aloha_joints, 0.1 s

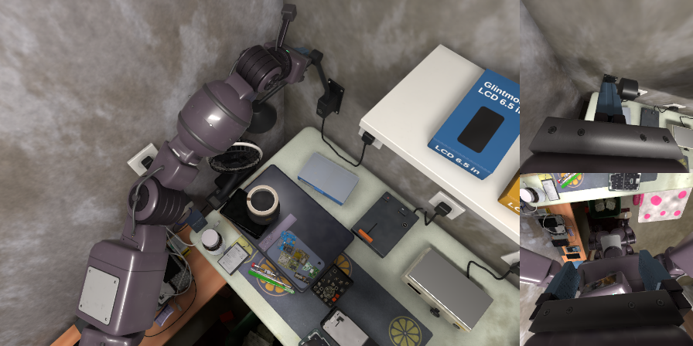R joints 156 48 -49 107 -46 115 -68, 459 -11 521, 0 0 -100, 0 -100 0, 94. L joints 141 58 -63 39 69 -62 14, 1023 349 498, 83 4 -55, 4 -100 -1, 0. Torso joints 69. Camera 556 10 1125, 27 32 -91, 66 -75 -7
[2.452, 1.015, -1.103, 0.677, 1.197, -1.085, 0.244, 0.00, 2.725, 0.835, -0.850, 1.867, -0.798, 2.010, -1.190, 1.00, 0.069]

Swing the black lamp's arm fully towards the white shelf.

[2.452, 1.000, -1.097, 0.699, 1.192, -1.094, 0.269, 0.00, 2.725, 0.836, -0.850, 1.867, -0.798, 2.010, -1.190, 1.00, 0.069]
